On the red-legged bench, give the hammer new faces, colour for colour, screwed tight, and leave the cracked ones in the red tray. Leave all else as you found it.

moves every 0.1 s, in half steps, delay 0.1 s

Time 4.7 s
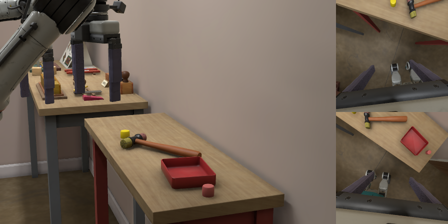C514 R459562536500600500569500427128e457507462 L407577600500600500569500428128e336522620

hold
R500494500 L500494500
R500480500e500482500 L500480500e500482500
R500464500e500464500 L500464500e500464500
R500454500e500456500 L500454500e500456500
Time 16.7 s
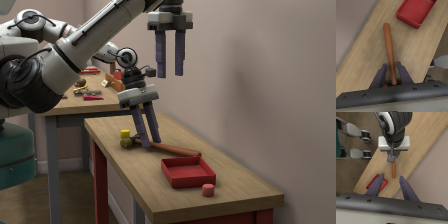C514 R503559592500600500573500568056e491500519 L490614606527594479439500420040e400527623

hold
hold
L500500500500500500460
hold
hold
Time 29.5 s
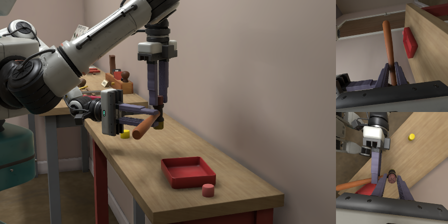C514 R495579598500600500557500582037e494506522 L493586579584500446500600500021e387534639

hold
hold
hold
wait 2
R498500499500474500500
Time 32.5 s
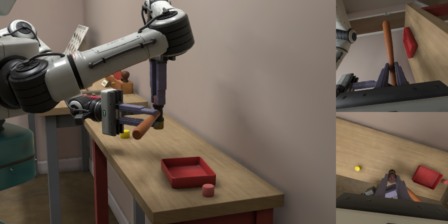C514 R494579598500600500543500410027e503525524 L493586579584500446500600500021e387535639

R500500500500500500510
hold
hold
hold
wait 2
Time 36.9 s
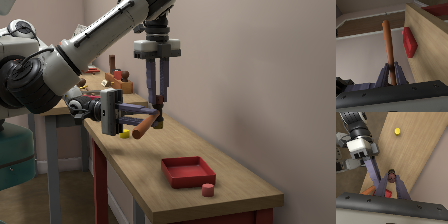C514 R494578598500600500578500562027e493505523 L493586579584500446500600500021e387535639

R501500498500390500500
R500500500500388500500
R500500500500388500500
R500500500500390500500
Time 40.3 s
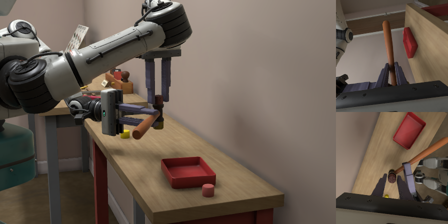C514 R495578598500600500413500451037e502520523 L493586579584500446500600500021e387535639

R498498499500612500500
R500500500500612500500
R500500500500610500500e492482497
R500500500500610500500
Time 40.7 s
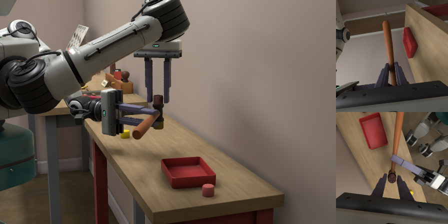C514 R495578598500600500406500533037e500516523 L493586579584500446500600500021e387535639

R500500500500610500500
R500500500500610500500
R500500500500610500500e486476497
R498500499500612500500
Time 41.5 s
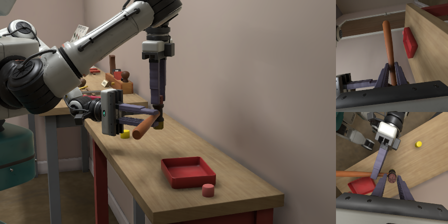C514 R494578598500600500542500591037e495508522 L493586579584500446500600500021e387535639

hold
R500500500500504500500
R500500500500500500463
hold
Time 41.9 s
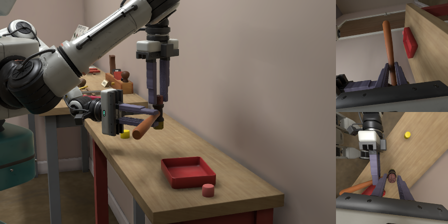C514 R495578598500600500567500575037e494506522 L493586579584500446500600500021e387534639

hold
hold
hold
hold
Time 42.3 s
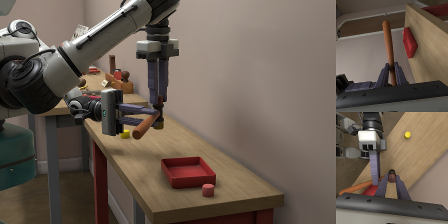C514 R495578598500600500566500575027e494507522 L493586579584500446500600500021e387534639

R500500500500492500500
R500500500500454500500
R500500500500414500500e508512501
R500500500500396500500
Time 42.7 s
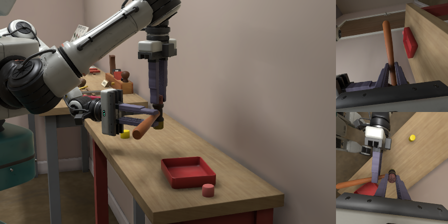C514 R495578598500600500546500589027e495507522 L493586579584500446500600500021e387534639

R500498500500390500500
R498498499500390500500
R500500500500390500500
R498500499500390500500e508514501
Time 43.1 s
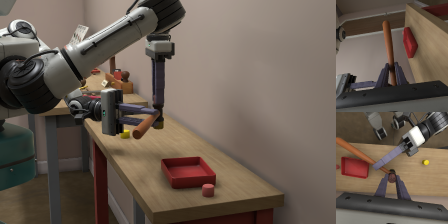C514 R495578598500600500467500594027e498512522 L493586579584500446500600500021e387534639

R501500498500392500500
R499498497500392500500
R500500500498390499500
R500500500498390499500
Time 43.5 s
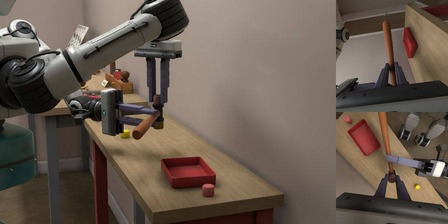C514 R495578598500600501408500540027e500515522 L493586579584500446500600500021e387534639

R500500500500390500500e506512502
R501498498500390500500
R501498498498390499500
R500500500498392499500
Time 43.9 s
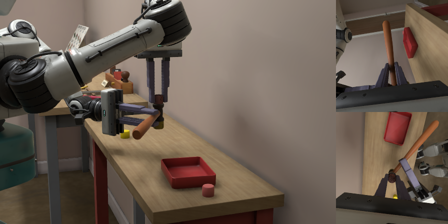C514 R495578598500600501409500459027e501519523 L493586579584500446500600500021e387534639

R500500500498392499500
R500498500500390500500e503508503
R501498498500390500500
R501498498498390499500
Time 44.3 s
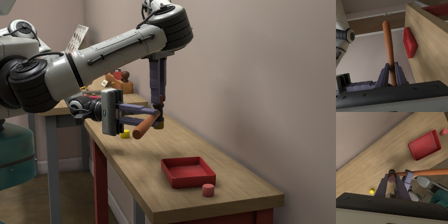C514 R495578598500600501469501405027e502522524 L493586579584500446500600500021e387534639

R500498500498390499500
R500496500498390499500
R500496500500390500500e499502502
R500496500500392500500
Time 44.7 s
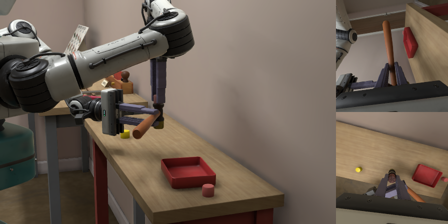C514 R495578598500600500549500413027e503525524 L493585579584500446500600500021e387534639

R500494500500392500500
R500494500498390499500
R498498499498398499500
R498500499500436500500
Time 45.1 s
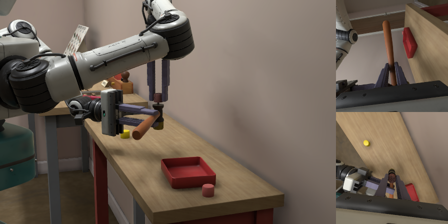C514 R495577598500600500597500476027e504527525 L493586579584500446500600500021e387535639

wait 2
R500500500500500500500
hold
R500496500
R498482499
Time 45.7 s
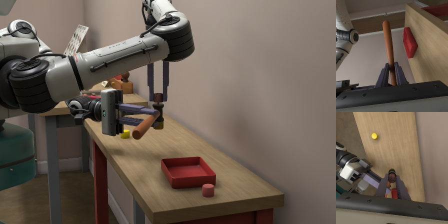C514 R495577597500600500600500495027e504528525 L493586579584500446500600500021e387534639

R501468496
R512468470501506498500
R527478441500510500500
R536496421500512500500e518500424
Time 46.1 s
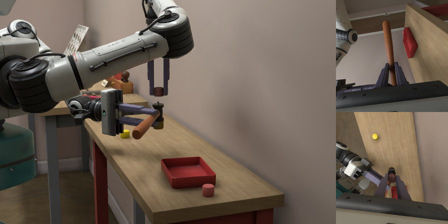C514 R496571593501600500600499492028e505526520 L493586579584500446500600500021e387534639

R538516416499514502500
R533532416497516501500
R530544419498516499500
R529554423498514499500
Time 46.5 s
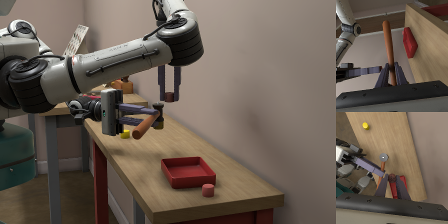C514 R503574577500600501598500482027e508529505 L493586579584500446500600500021e387534639

R527558427499514502500
R524562430499514502500
R523564434500514500500
R518566447498512499500
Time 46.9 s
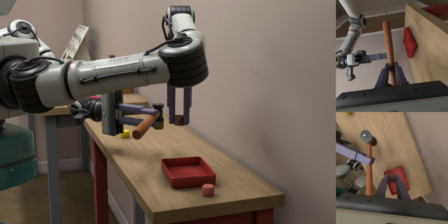C514 R509587561499600500596501472027e509537488 L493586579584500446500600500021e387534639

R512564464498510499500
R507556481500508500500
R502542494500506500500
R500524500500504500500
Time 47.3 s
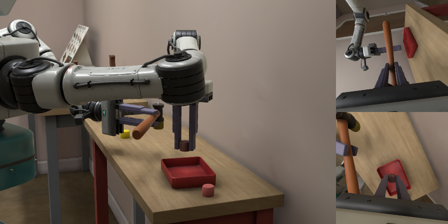C514 R512601552500600500593500464027e507543478 L493586579584500446500600500021e387534639

hold
hold
hold
hold
R499516502
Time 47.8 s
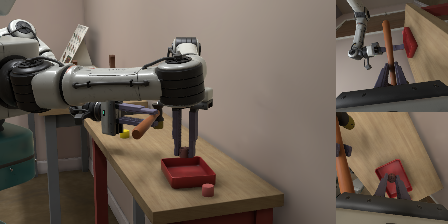C514 R512604552500600500593500462027e507544478 L493586579584500446500600500021e387534639

R499532504
R497538501e500502500
R499536502
R500532500
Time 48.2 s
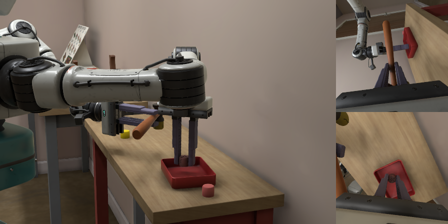C514 R512611553500600500593500462027e507545478 L493586579584500446500600500021e387534639

R500526500500500500511
R500512500
hold
R500502500
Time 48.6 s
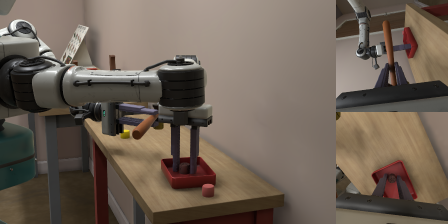C514 R512615553500600500593500462038e507546478 L493586579584500446500600500021e387534639

R500498500
R500480500
R501462498
R505454487500506500500
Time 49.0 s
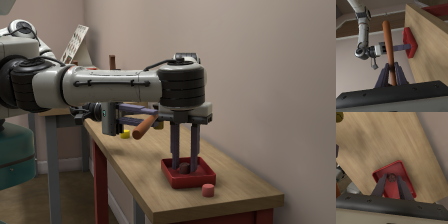C514 R512612553500600500593500462038e507546478 L493586579584500446500600500021e387534639

R508454471500512500500
R517468451500522500500
R524488432500530500507
R529496417500532500500
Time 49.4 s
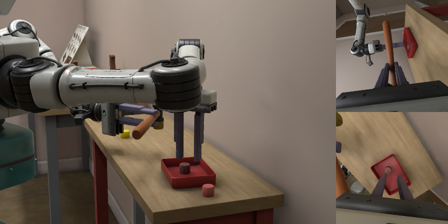C514 R515604545500600500587500451038e505545472 L493586579584500446500600500021e387534639

R530496409500530500515
R531496405498526499500
R531500411498522499517
R523510434498518499500
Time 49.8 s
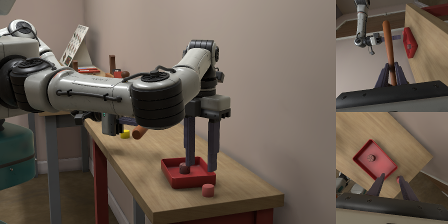C514 R521603525500600501575500433055e497548457 L493586579584500446500600500021e387534639

R513520462500514500500
R505514485
R502506494
R500500500498500499500
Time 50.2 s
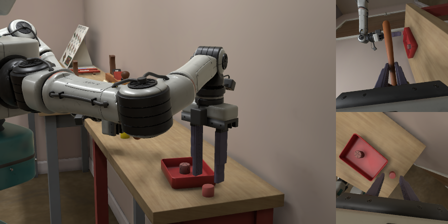C514 R524606517500600501569501428055e491550450 L493586579584500446500600500021e387534639

hold
hold
R502514501500500500497
R502530501500500500490
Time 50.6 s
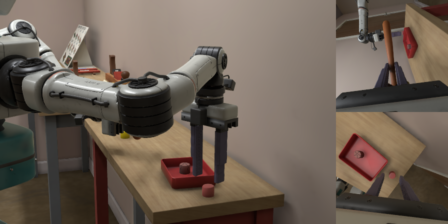C514 R524606518500600500569500428055e492550451 L493586579584500446500600500021e387534639

R500536500
R500532500500500500485
R500528500
R500522500
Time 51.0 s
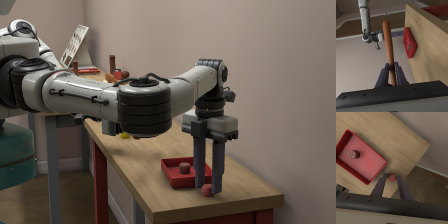C514 R524614518500600500569500427040e491550450 L493586579584500446500600500021e387534639

R500512500
hold
R500500500
R500500500500500500460
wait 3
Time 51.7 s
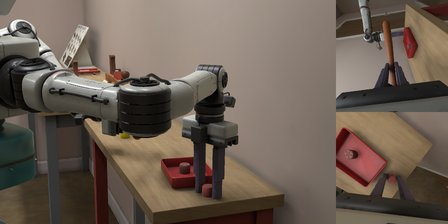C514 R524616518500600500569500427040e491550450 L493586579584500446500600500021e387534639

hold
hold
R500498500500498500500
R500484500500492500500e498506499
R499466502500482500500e499504502
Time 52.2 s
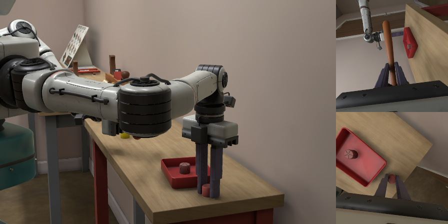C514 R524616518500600500569500428027e491550450 L493586579584500446500600500021e387534639

R495452507500474500500e504498506
R492444518500470500500e514494515
R481444542500472500500
R471446566500476500500
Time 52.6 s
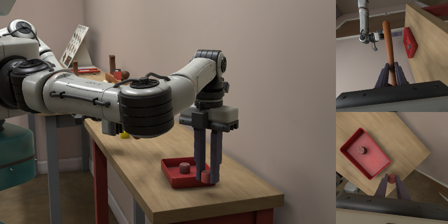C514 R523605521500600500582500443027e494550454 L493586579584500446500600500021e387535639

R464448579499480502500
R464450581499482502500e538470566
R466452581500482500500e535464569
R466454581500480500500
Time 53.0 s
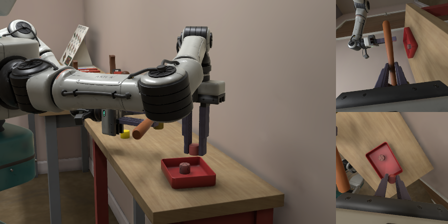C514 R516595535500600500589500455027e501546464 L493586579584500446500600500021e387534639

R464454581502480501500
R463454582502480501500
R465454583502478501500
R467456584500478500500
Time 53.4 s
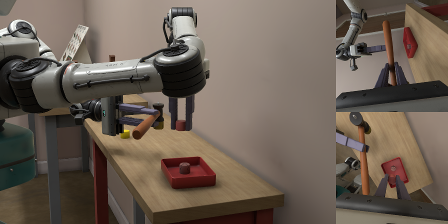C514 R509585553500600500595500469027e507538481 L493586579584500446500600500021e387534639

R467458584500480500500
R468460586503484499500e498464586
R469466589502490501500e491464588
R471470589502494501500
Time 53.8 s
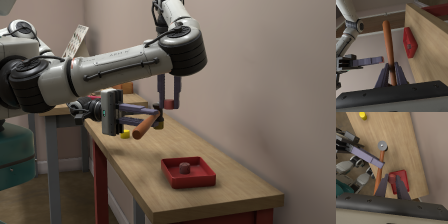C514 R501575572500600500599500484027e508530501 L493586579584500446500600500021e387534639

R474476593501494498500
R479484592501494498500
R485500569502494501500
R492512542
